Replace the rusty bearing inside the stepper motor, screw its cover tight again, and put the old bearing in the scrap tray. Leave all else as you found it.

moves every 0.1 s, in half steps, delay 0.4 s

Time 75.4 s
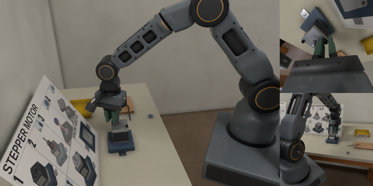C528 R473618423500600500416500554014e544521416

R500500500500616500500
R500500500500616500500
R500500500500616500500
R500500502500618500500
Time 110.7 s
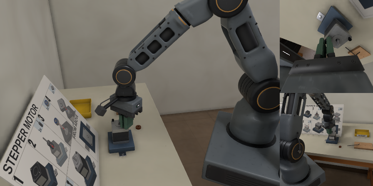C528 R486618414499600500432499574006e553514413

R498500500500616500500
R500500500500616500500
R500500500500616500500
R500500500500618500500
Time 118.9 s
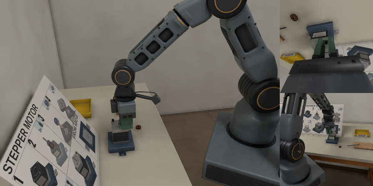C528 R486619414501600500520500402014e552515413

R500500500500400502500
R500500500500384500500
R500500500500384500500
R500500500500384500500
R500498500500382500500
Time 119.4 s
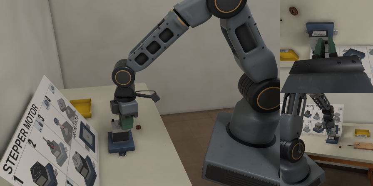C528 R486619414500600500555500416014e552514413

R500500500500382500500
R500500502500384500500
R500500502500384500500
R500500500500382500500
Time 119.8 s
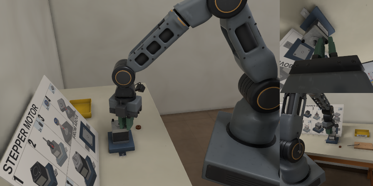C528 R486618414500600500600500491014e552514413

R500500500500382500500
R500500500500384500500
R500500500500384500500
R500500500500382500500
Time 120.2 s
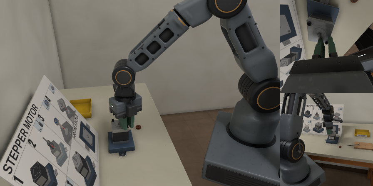C528 R486619414500600500569500572014e552514413

R500500500500384500500
R500500500500384500500
R500500500500382500500
R500500500500382500500
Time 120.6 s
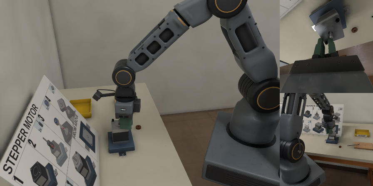C528 R486619414500600500476500597014e552514413

R500500500500384500500
R500500500500384500500
R500500500500384500500
R500500500500384500500
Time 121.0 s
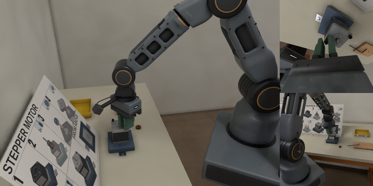C528 R486619414500600500414500551014e552514413

R500500500500382500500
R500500500500382500500
R502498500500384500500
R502498500498392500486
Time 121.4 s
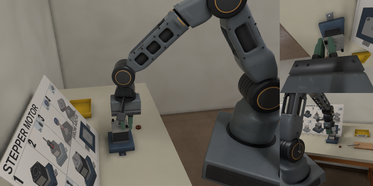C528 R486619414500600500406500465014e552514413

R500500500498434500500
R498502502500490500500
R500500502500550500500
R500500500500594500500
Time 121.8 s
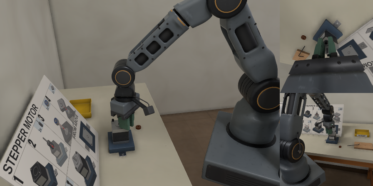C528 R486618414500600500467500406014e552514413

R500500500502612500500
R500500500502616500500
R500500500500618500500
R500500500500618500500
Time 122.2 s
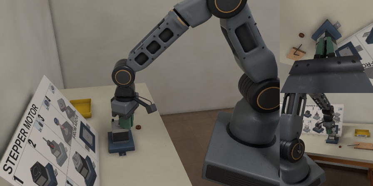C528 R486619414500600499442500419007e552514413

R500500500500616500500
R500500500500616500500
R500500500500616500500
R500500500500616500500
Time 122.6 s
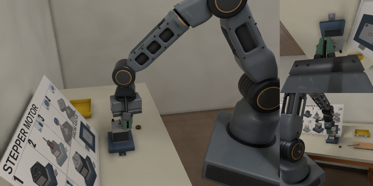C528 R486618414500600500400500495006e552514413

R500500500500616500500
R500500500500616500500
R500502500500616500500
R500502500500616500500
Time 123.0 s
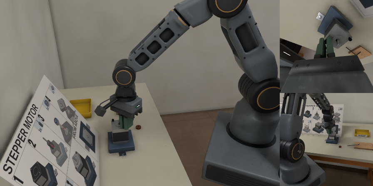C528 R486618414500600500442500582006e553514413

R500502500500616500500
R500502500500616500500
R500502500500616500500
R500502500500616500500
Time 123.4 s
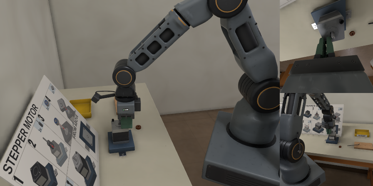C528 R486618414500600501517499599006e553514413

R500502500500616500500
R500502500500616500500
R500502500500616500500
R500502500500616500500
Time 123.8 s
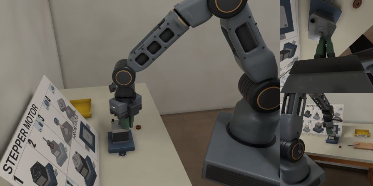C528 R486619414500600501587500549006e552514413

R500502500500616500500
R500502500500616500500
R500502500500616500500
R500502500500610500510
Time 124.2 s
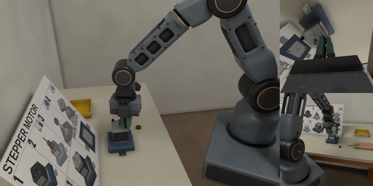C528 R486619414500600500593500463006e552514413

R500502500500570500508
R500500500500526500500
hold
hold
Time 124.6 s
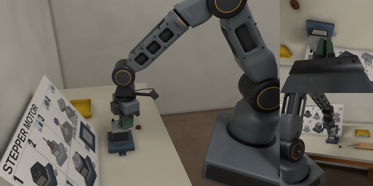C528 R486619414500600500531500405006e552514413

hold
hold
hold
hold
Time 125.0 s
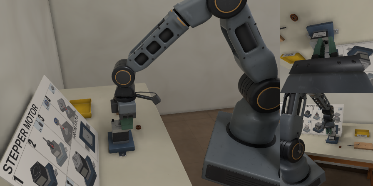C528 R486619414500600500520500402014e552514413

R500500500500450500500
R500500500500400500500
R500500500500386500500
R500500500500384500500
R500500500498382500500
R500500500498382500500
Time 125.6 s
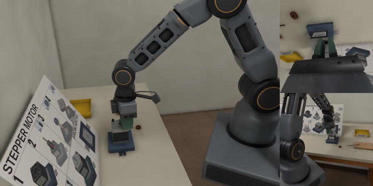C528 R486619414500600500545500411014e552514413

R500500500500384500500
R500500500500384500500
R500500500500384500500
R500500502500382500500
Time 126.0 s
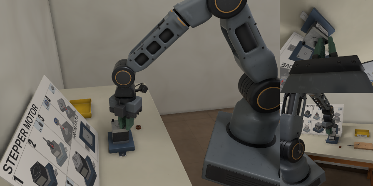C528 R486619414500600500598500479014e552514413

R500500500500382500500
R500500500500384500500
R500500500500384500500
R500500500498382500500
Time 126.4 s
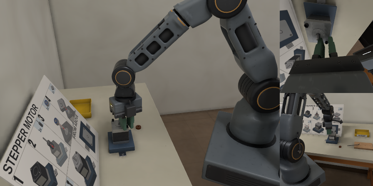C528 R486619414500600500577500564014e552514413

R500500500498382500500
R500500500500384500500
R500500500500384500500
R500500500500384500500
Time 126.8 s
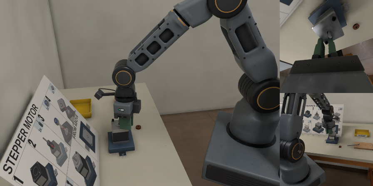C528 R486619414500600500498500600014e552514413

R500500502500384502500
R500500500500382502500
R500498500500382500500
R500500500500384500500
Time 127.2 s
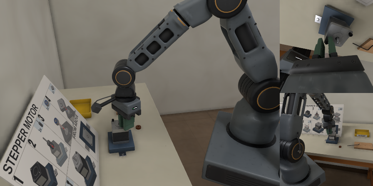C528 R486619414500600500421500561014e552514413

R500500500500384500500
R500500500500382500500
R500500500500382500500
R500500500500392500486
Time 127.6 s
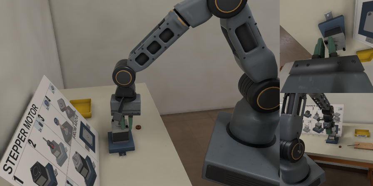C528 R486619414500600500406500465014e552514413

R500500500500436500500
R500500500500488500500
R500500500500548500500
R500500500500596500500
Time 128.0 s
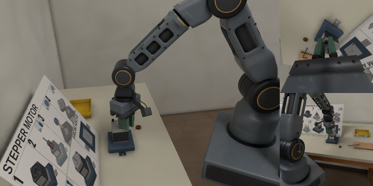C528 R486619414500600500467500406014e552514413

R500500500500614500500
R500500500500616500500
R500500500500616500500
R500500500500618500500
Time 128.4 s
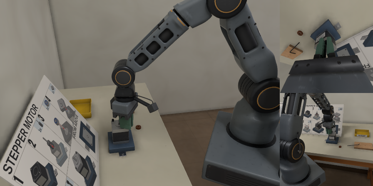C528 R486619414500600500442500419007e552515413

R500500500500616500500
R500500500500616500500
R500500500500616500500
R498500500500616500500
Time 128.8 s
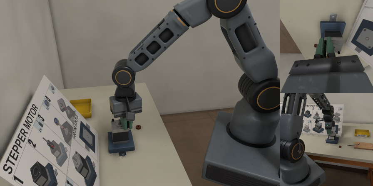C528 R486619414500600500401500484007e552514413

R498500500500616500500
R498500500500616500500
R498500500500616500500
R498500500500616500500
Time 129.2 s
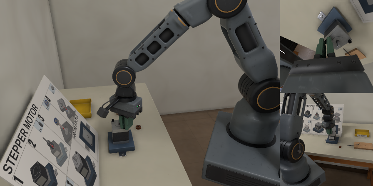C528 R486619414500600500426500567007e552514413

R498500500500616500500
R498500500500616500500
R498500500500616500500
R498500500500616500500
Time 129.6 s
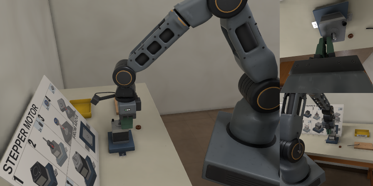C528 R486619414500600500517500599007e552514413

R498500500500616500500
R498500500500616500500
R500500500500618500500
R500500500500618500500
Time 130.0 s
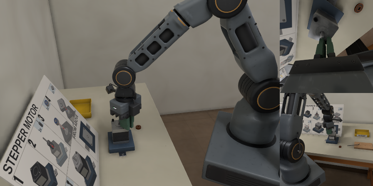C528 R486619414500600500581500558007e552514413

R500500500500616500500
R500500500500616500500
R500500500500616500500
R500500500500608500510
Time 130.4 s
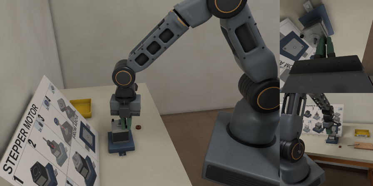C528 R486619414500600500596500473007e552514413

R500500500500568500507
R500500500500526500500
hold
hold
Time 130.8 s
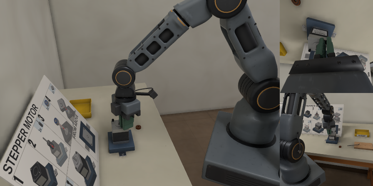C528 R486619414500600500531500405007e552514413

hold
hold
hold
R500500500500450500500
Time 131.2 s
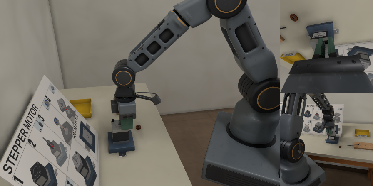C528 R486619414500600500520500402014e552514413

R500500500500400500500
R500500500500384500500
R500498500500384500500
R500498500500384500500
R500500500500384500500
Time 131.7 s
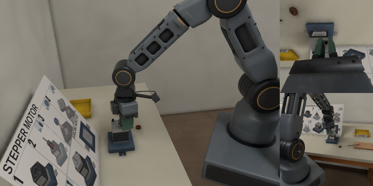C528 R486619414500600500554500416014e552514413

R500500500500382500500
R500500502500382500500
R500500502500384500500
R500500500500384500500
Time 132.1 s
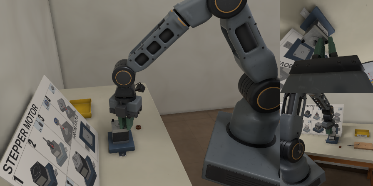C528 R486619414500600500599500490014e552514413

R500500500500382500500
R500500500500382500500
R500500500500384500500
R500500500500384500500
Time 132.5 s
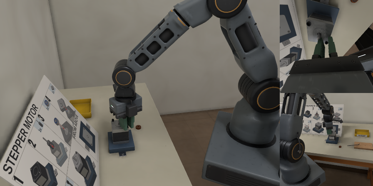C528 R486619414500600500570500572014e552514413

R500500500500382500500
R500500500500384500500
R500500500500384500500
R500498500500384500500
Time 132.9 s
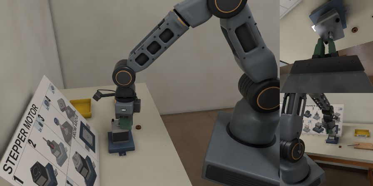C528 R486619414500600500487500599014e552514413

R500498500500382500500
R500500500500382500500
R500500500500384500500
R500500500500384500500
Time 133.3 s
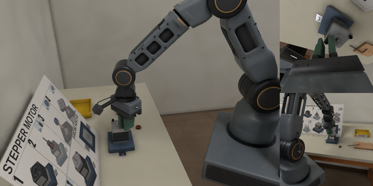C528 R486619414500600500414500552014e552514413

R500500500500384500500
R500500500500382500500
R500500500500382500500
R500500500498392500486
